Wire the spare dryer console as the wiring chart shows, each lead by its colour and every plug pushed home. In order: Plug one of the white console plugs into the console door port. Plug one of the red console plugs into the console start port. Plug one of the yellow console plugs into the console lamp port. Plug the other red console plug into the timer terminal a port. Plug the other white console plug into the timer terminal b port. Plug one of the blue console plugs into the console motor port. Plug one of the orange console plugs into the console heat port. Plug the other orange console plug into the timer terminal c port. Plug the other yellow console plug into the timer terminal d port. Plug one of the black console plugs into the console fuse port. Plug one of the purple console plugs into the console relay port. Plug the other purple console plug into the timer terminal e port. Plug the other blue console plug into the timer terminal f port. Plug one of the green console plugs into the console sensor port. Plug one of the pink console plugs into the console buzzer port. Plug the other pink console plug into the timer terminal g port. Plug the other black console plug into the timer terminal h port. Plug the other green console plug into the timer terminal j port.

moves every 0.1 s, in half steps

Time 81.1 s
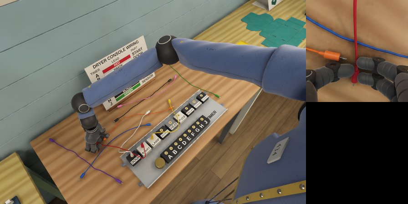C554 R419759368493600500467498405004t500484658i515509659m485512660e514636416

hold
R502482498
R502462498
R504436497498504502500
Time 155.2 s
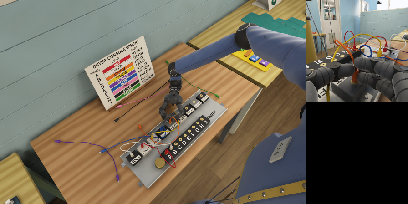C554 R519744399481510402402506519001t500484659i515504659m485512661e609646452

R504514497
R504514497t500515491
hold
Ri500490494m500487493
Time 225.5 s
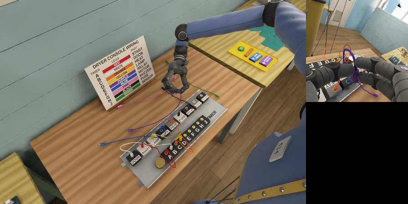C554 R526701415482526405408461507002t500484659i515505660m485512662e633621459

R606500531474508462500e511458504
R593526528477506466500e479480506
R578558523479506468500e445506511
R546574513482502473500e407528507
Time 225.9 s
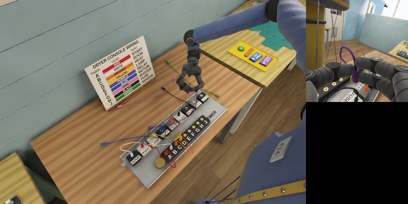C554 R545709422481514403402487518002t500484659i515505660m485512662e634615460

R515576503488500480500e386530509
R496574493489500484500e371522508
R494576491491500486500e368514504
R496586493495500487500e378520501
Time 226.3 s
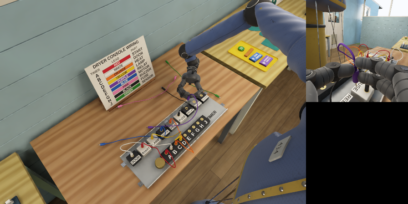C554 R545726423481508402402500519002t500484659i515505660m485512662e614621461

R499584494496498491500e404522491
R499568494e436524489
R501544494e463524489
R501520494e482516493
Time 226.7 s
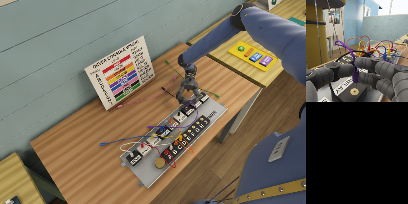C554 R545739423482507402402503518002t500484659i515505660m485512662e601625459

Re491510494
hold
hold
hold
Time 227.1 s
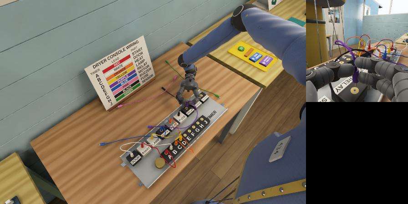C554 R545739423482507402402503518002t500484659i515505660m485512662e601626459

hold
hold
R501496494
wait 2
R499478494
R501462494502502500500
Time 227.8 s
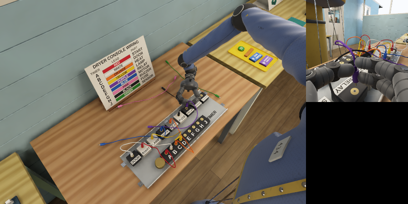C554 R545738423482507402402503518002t500484659i515505660m485512662e602625459

R500460490504504497500
R502466489507508494500
R502466489509510494500e601504496
R502472489509510494500e596498491
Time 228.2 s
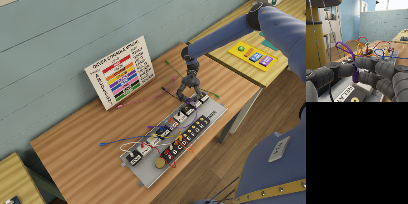C554 R545731422478513403403505523002t500484659i515505660m485512662e622625459

R496478489509512496500e589498488
R496486491509514496500e585496485
R496484493509516494500e577486488
R496486491511516494500e569478490
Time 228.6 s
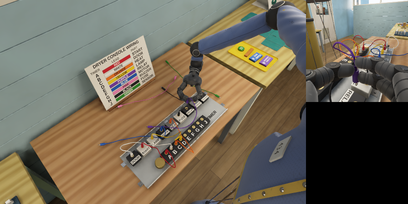C554 R544728420470520407405507532002t500484659i515505660m485512662e641623457

R496486491511516496500e563476489
R496486491509516496500
R496486489509518494500
R495488485511524494500
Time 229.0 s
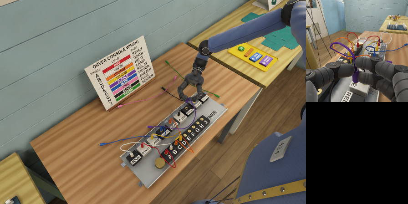C554 R542725419462528412410509542002t500484659i515505660m485512662e653617454

R494486483513530495500
R492484481513534495500
R490484482513536495500
R489486478512542498500
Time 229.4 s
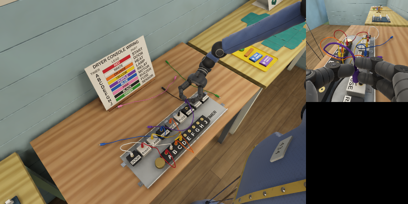C554 R540723416445538426422507562002t500484659i515505660m485512662e667606451

R489488476509550502500
R489486474507556505500
R489486474504558509500
R490484473499560516500
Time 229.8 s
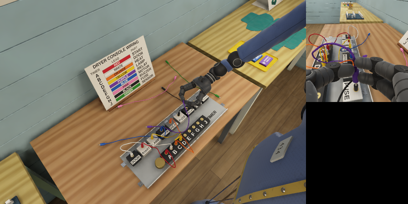C554 R536721412421540453449502586002t500484659i515505660m485512662e674596449

R498488478495560524500
R509492492492558530500
R517496503489552535500
R526502515488542533500
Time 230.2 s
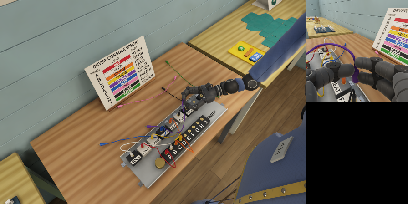C554 R536718412403522487487502599002t500484659i515505660m485512662e674606448

R530512527490532529500
R537530541496520519500
R538550547e491550494
R527570533e483556495
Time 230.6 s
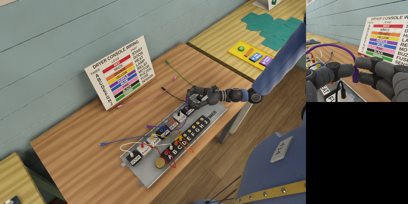C554 R543724421400509501501505600002t500484659i515505660m485512662e672619446

R511582514
R502570500
R502546498500502500500
R501522496
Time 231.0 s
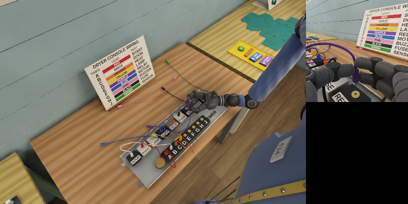C554 R545738424400508501501505600002t500484659i515505660m485512662e669631445

hold
hold
hold
hold
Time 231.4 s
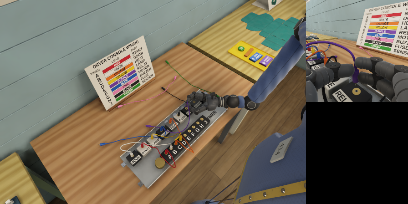C554 R545739423400508501502505600002t500484659i515505660m485512662e669632444

hold
R502496500
hold
hold
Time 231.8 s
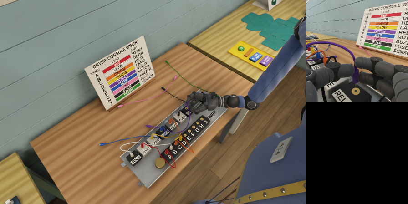C554 R545739424400508501502505600002t500484659i515505660m485512662e669631444

R500498498
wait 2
R505498497
R510502498
R508502498
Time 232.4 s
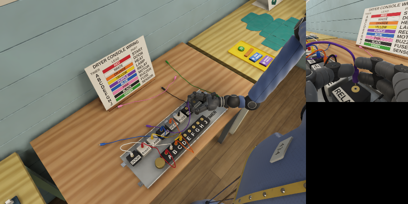C554 R546740424400508501502505600002t500484659i515505660m485512662e669631444

R504500497
R499502496
R499506496
R499506496
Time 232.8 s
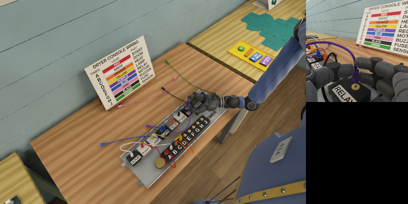C554 R546741424400508501502505600002t500484659i515505660m485512662e669633444

R497504496
R497504496
R500504498
R502506498
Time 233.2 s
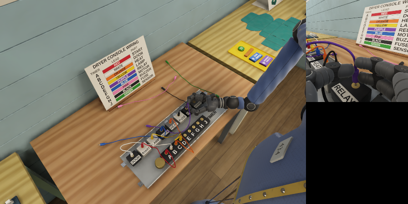C554 R545742424400508501502505600002t500484659i515505660m485512662e669634444

R502506498
R502504498
hold
hold
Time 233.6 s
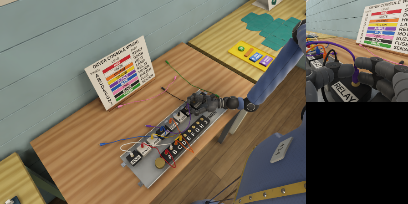C554 R545743424400508501502506600002t500484659i515505660m485512662e668635443

hold
R502504498
R502508498
R502510498
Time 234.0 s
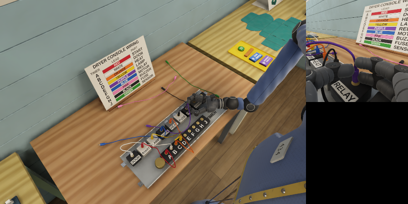C554 R545744424400508501502505600002t500484659i515505660m485512662e668636443

R502512498
R502514498
R502516498
hold
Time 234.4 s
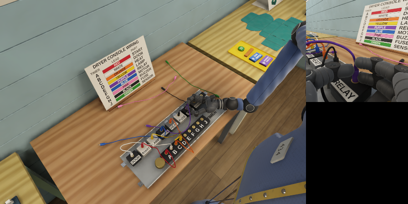C554 R545745424400508501502505600002t500484659i515505660m485512662e668637443

hold
R502510498
R502512498
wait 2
R502508498t500503499i500500499m500497498
